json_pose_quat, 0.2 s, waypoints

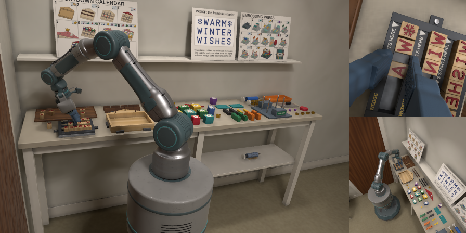R 417 412 39, 6 -37 -93, -98 -19 1, 23. Base. Camera -867 211 609, 90 -21 -38, -19 -98 9
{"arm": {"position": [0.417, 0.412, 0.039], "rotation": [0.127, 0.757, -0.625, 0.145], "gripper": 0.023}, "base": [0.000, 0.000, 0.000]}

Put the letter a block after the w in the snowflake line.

{"arm": {"position": [0.416, 0.411, 0.039], "gripper": 0.038}}
